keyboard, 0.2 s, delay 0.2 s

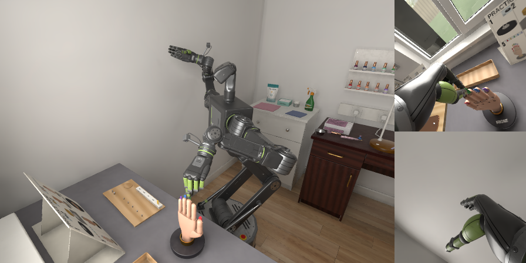R -131 116 1457, -74 -27 -61, -60 -14 79, 96, tips 15 -12 123, 21 106 124, 4 106 125, -13 107 122, -28 104 102. L -20 528 622, -9 98 -18, 47 20 86, 0, tips 16 -40 124, 17 -52 126, 7 -45 63, -10 -43 56, -22 -42 51. Base. Camera 789, 0 42 91, 100 -1 0

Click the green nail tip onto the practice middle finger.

L> d1 f3 w1
